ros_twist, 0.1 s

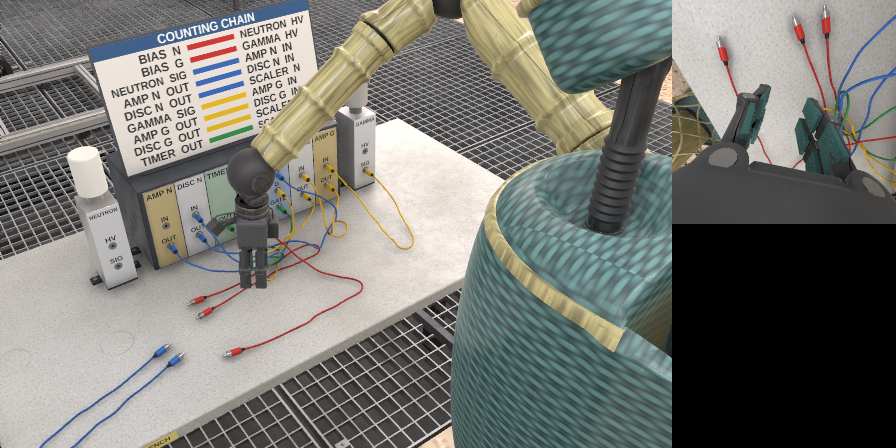R 664 95 109, 6 5 -100, 77 -64 1, 45. Camera -209 644 961, 61 -53 -59, -67 -74 -3

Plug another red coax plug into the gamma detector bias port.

twist: {linear: {x: -0.167, y: 0.178, z: -0.061}, angular: {x: 0.01, y: 0.00, z: 0.92}}
gripper: {position: 0.045}
